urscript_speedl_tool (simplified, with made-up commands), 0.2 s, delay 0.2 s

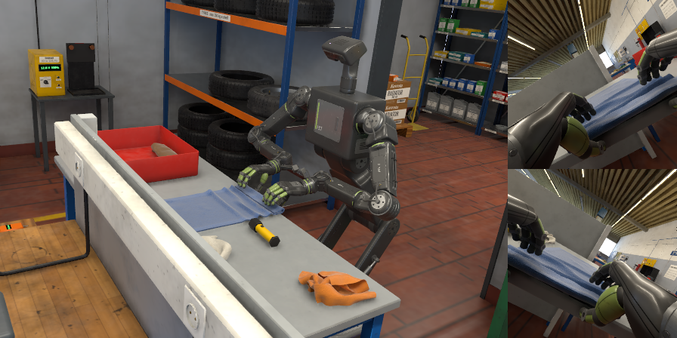R 45 801 1873, -44 76 -48, -65 -64 -41, 54, tips 15 15 125, 21 82 126, 4 85 125, -12 82 121, -27 84 109. L 128 801 1747, -62 76 -18, 66 63 41, 49, tips 15 -11 125, 21 -77 126, 4 -74 126, -12 -75 121, -28 -77 109. Base. Camera 1670, 3 36 93, 100 -8 0

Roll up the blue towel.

right: speedl(in_tool([0.004, 0.000, -0.004, -0.03, 0.01, 0.01]), a=5)
right: rq_move(147)
right: set_thumb([0.000, 0.017, -0.001])
right: set_index([0.000, -0.009, 0.004])
right: set_middle([0.000, -0.016, 0.000])
right: set_ring([0.000, -0.014, 0.000])
right: set_little([0.000, -0.009, 0.000])
left: speedl(in_tool([0.000, -0.003, -0.005, 0.00, 0.00, 0.00]), a=5)
left: rq_move(143)
left: set_thumb([0.000, 0.000, 0.000])
left: set_index([0.000, 0.016, 0.000])
left: set_middle([0.000, 0.014, 0.000])
left: set_ring([0.000, 0.018, 0.000])
left: set_little([0.000, 0.015, 0.000])
set_base([0.000, 0.000, 0.00])
